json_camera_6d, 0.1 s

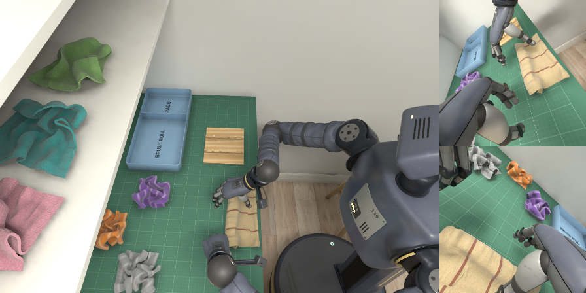R 45 207 1107, 1 63 78, -100 -3 4, 96, tips 15 -12 123, 21 105 124, 4 106 125, -12 102 123, -28 100 104. L 7 339 963, 0 63 78, 13 77 -62, 34, tips 15 -22 124, 24 -71 126, 6 -71 126, -10 -40 66, -21 -39 60. Base. Camera 1840, 0 -63 -78
{"right": {"position": [0.045, 0.207, 1.107], "rotation": [-0.047, 0.775, -0.630, -0.999, -0.028, 0.040], "gripper": 0.096, "thumb": [0.015, -0.012, 0.123], "index": [0.021, 0.105, 0.124], "middle": [0.004, 0.106, 0.125], "ring": [-0.012, 0.102, 0.123], "little": [-0.028, 0.100, 0.104]}, "left": {"position": [0.007, 0.339, 0.963], "rotation": [0.991, -0.103, 0.081, 0.131, 0.770, -0.624], "gripper": 0.034, "thumb": [0.015, -0.022, 0.124], "index": [0.024, -0.071, 0.126], "middle": [0.006, -0.071, 0.126], "ring": [-0.010, -0.040, 0.066], "little": [-0.021, -0.039, 0.060]}, "base": [0.000, 0.000, 0.000]}

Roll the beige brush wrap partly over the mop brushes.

{"right": {"position": [0.045, 0.209, 1.108], "rotation": [-0.047, 0.775, -0.630, -0.999, -0.028, 0.040], "gripper": 0.095, "thumb": [0.015, -0.006, 0.125], "index": [0.021, 0.100, 0.126], "middle": [0.004, 0.104, 0.126], "ring": [-0.013, 0.103, 0.121], "little": [-0.028, 0.102, 0.103]}, "left": {"position": [0.007, 0.339, 0.963], "rotation": [0.991, -0.104, 0.081, 0.131, 0.770, -0.624], "gripper": 0.034, "thumb": [0.015, -0.022, 0.124], "index": [0.024, -0.071, 0.126], "middle": [0.006, -0.071, 0.125], "ring": [-0.010, -0.040, 0.066], "little": [-0.021, -0.039, 0.060]}, "base": [0.000, 0.000, 0.000]}
